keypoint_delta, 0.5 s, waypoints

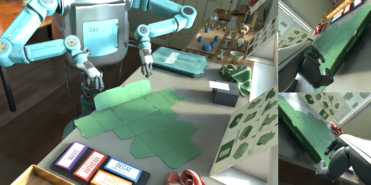R -150 603 897, 9 99 -14, 73 -16 -66, 11, tips 18 29 106, 18 65 107, 6 43 74. L 81 599 1048, 8 99 -14, -30 16 94, 11, tips 17 -28 106, 17 -65 108, 6 -43 74. Base. Camera 688, 4 55 83, 100 -8 0

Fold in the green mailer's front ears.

R500500500497501503504499497t500500500i500500500m500500500 L498505516501500497507499499t500500500i500500500m500500500 B500500500
